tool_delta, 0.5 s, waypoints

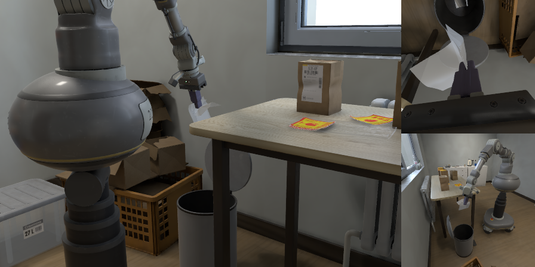R -20 312 1641, 18 95 24, -81 0 59, 2. Camera 1061, -1 25 97, 100 2 0

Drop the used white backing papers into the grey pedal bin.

R558515714500499500498
